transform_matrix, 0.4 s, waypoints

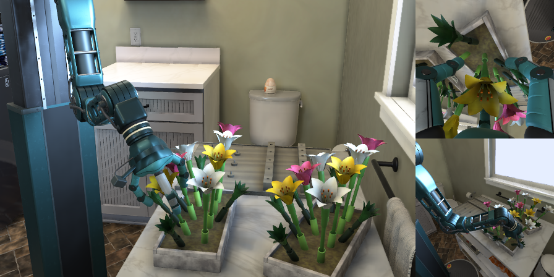R 502 -44 146, 7 37 -93, -91 40 9, 82, tips 0 -49 153, 43 25 153, -43 25 153. Base. Camera 1206 -620 585, -67 67 -32, 71 71 0
matrix: -0.399 -0.914 0.070 0.502 -0.840 0.395 0.372 -0.044 -0.368 0.090 -0.925 0.146; gripper: 0.082; thumb: 0.000 -0.049 0.153; index: 0.043 0.025 0.153; middle: -0.043 0.025 0.153
base: 0.000 0.000 0.000

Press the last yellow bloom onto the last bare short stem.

matrix: -0.399 -0.914 0.071 0.493 -0.840 0.395 0.372 -0.081 -0.368 0.089 -0.925 0.238; gripper: 0.083; thumb: 0.000 -0.050 0.152; middle: -0.044 0.026 0.153
